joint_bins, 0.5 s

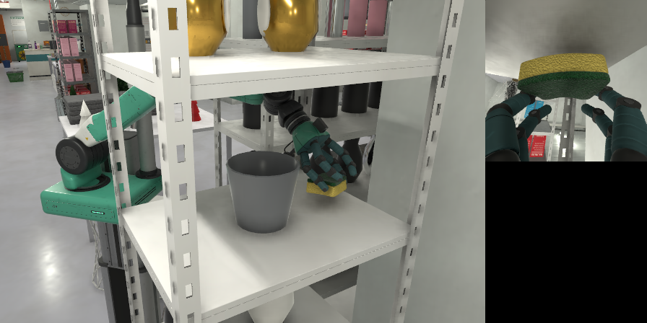R joints -88 47 56 -42 38 -43, 187 777 68, 43 66 -62, -88 46 -13, 69, tips 18 -45 147, 18 40 147, -18 33 147, -18 -33 146. Torso joints 968. Camera 999 774 396, -90 -25 -35, -26 96 0

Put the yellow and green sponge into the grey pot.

110 108 162 25 162 223 111 128 128 128 128 128 128 128 129 128 128 127 128 128
